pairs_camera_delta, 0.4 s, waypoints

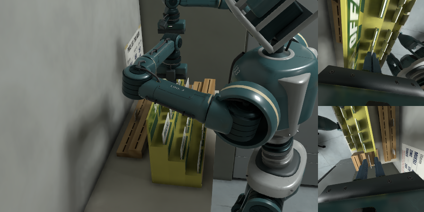R 58 -250 1392, 6 83 55, -98 -6 19, 20. L 53 -47 1260, 4 88 47, 98 5 -18, 2. Base. Camera 922, -6 -83 -56

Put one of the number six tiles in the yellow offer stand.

R: position x=+0 y=+0 z=+0 | L: position x=+1 y=+4 z=+3 rotation rx=+0.1 ry=-0.1 rz=-0.1 grip=-2 | base forward=+0 left=+0 turn_left=+0.0
